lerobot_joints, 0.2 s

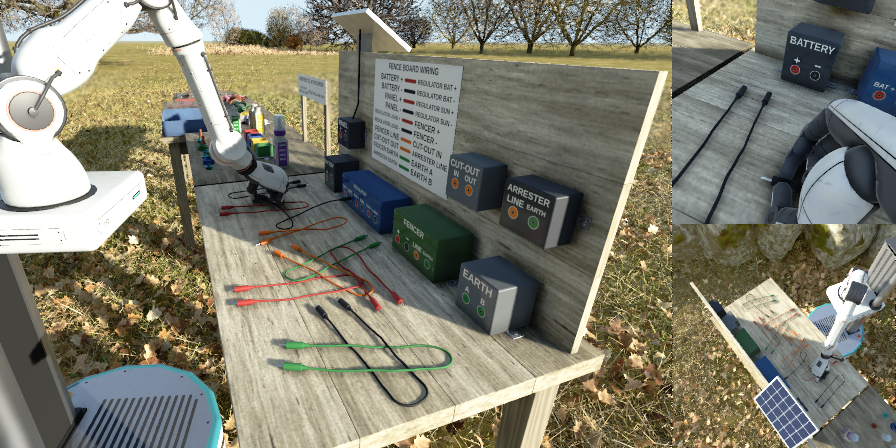R joints -44 44 118 0 -30 48, 457 465 -3, -14 39 -91, 94 33 0, 0, tips 25 51 153, 26 79 156, 9 62 96, -14 58 86, -30 57 77. Torso joints 591. Base. Camera 587 -822 495, 7 91 -42, 100 -8 0
{"j1.pos": -43.8, "j2.pos": 44.3, "j3.pos": 118.4, "j4.pos": 0.3, "j5.pos": -30.3, "j6.pos": 48.5, "grip.pos": 0, "thumb_x.pos": 25.3, "thumb_y.pos": 51.2, "thumb_z.pos": 153.3, "index_x.pos": 26.5, "index_y.pos": 78.6, "index_z.pos": 155.6, "middle_x.pos": 9.0, "middle_y.pos": 61.9, "middle_z.pos": 96.1, "ring_x.pos": -14.0, "ring_y.pos": 58.0, "ring_z.pos": 85.7, "little_x.pos": -30.0, "little_y.pos": 57.1, "little_z.pos": 77.4, "t1.pos": 590.7, "forward.pos": 0.0, "left.pos": 0.0, "turn_left.pos": 0.0}

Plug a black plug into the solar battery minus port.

{"j1.pos": -43.7, "j2.pos": 44.5, "j3.pos": 118.3, "j4.pos": 0.3, "j5.pos": -30.4, "j6.pos": 48.5, "grip.pos": 0, "thumb_x.pos": 26.3, "thumb_y.pos": 62.2, "thumb_z.pos": 149.3, "index_x.pos": 28.4, "index_y.pos": 68.6, "index_z.pos": 150.6, "middle_x.pos": 9.0, "middle_y.pos": 61.9, "middle_z.pos": 92.1, "ring_x.pos": -13.9, "ring_y.pos": 59.0, "ring_z.pos": 81.7, "little_x.pos": -29.8, "little_y.pos": 57.8, "little_z.pos": 75.1, "t1.pos": 590.6, "forward.pos": -0.1, "left.pos": 0.0, "turn_left.pos": 0.0}
